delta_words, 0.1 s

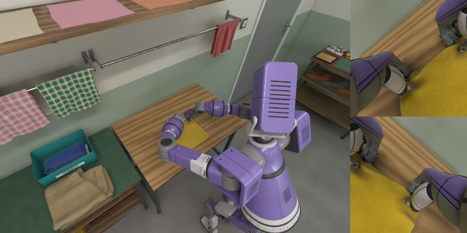R 128 1036 856, 9 99 -11, -63 14 76, 4, tips 16 44 121, 19 63 125, 4 63 125, -12 60 122. L 12 1037 771, 9 99 -12, 55 -15 -82, 3, tips 16 -42 121, 21 -61 124, 4 -60 124, -13 -59 122. Base. Camera 1052, 2 75 66, 100 -2 0

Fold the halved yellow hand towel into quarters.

R right 3 down 4 near 1 tipright 1 close 4t503525486i500480493m501489496r500498500 L right 1 down 3 near 2 tipnear 1 close 3t504473485i499521492m500510496r500502500 B500500500
